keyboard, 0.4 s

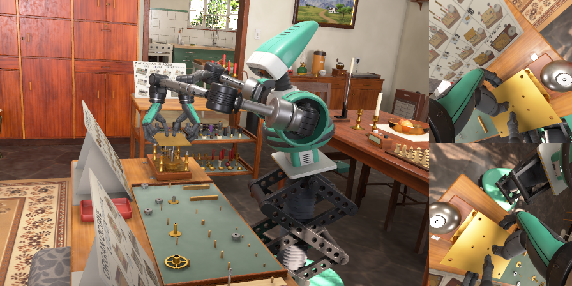R -104 447 1621, -46 83 -31, 84 52 17, 36, tips 15 21 124, 24 72 125, 6 72 125, -10 41 66, -21 40 59. L -179 447 1597, 54 84 2, 79 -51 34, 36, tips 15 -22 124, 23 -72 125, 7 -72 125, -10 -40 67, -21 -39 60. Base. Camera 595, 2 27 96, 100 -8 0

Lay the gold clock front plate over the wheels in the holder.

R> f6 i1 x1 index 0 1 1 L> d1 f6 i1 x1
